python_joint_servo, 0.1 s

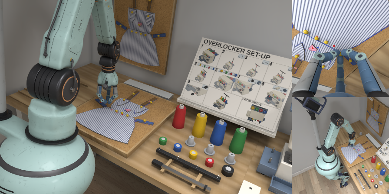R joints -9 15 135 -4 22 -78, 310 50 52, -1 -1 -100, 0 100 -1, 5, tips 0 -10 146, 9 5 146, -10 6 146. Torso joints 262. Base. Camera -525 -574 668, 78 40 -49, 50 -86 9
arm.servo_j([-0.152, 0.265, 2.359, -0.072, 0.382, -1.355])
arm.gripper.move(0.005)
arm.move_thumb(0.000, -0.010, 0.146)
arm.move_index(0.009, 0.005, 0.146)
arm.move_middle(-0.010, 0.006, 0.146)
torso.move(0.262)
base.move(0.000, 0.000, 0.000)

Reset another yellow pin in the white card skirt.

arm.servo_j([-0.154, 0.261, 2.355, -0.113, 0.368, -1.342])
arm.gripper.move(0.000)
arm.move_thumb(0.000, -0.003, 0.143)
arm.move_index(0.000, 0.000, 0.141)
arm.move_middle(-0.001, 0.000, 0.141)
